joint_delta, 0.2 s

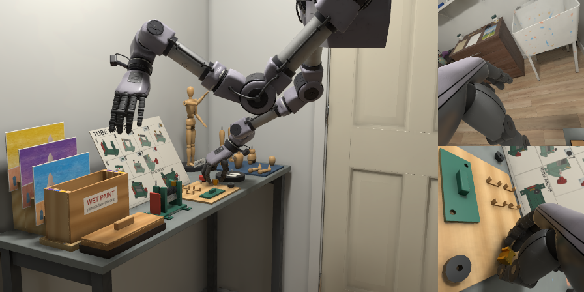R joints -9 31 65 53 -22 -47, 352 -547 31, 6 -25 -97, 97 24 0, 30, tips 15 24 124, 22 70 126, 5 69 125, -11 41 65, -27 37 59. L joints 34 -12 91 131 108 -113, 597 197 373, 12 -2 -99, -13 -99 0, 96, tips 15 12 123, 26 -105 124, 5 -106 125, -16 -106 122, -40 -102 103. Torso joints 687. Base. Camera 386 1619 601, -2 -98 -20, -100 2 0

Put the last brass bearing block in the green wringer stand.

R499499502496500503500t500500500i500500500m500500500r500500500l500500500 Lt500500500 B500500500
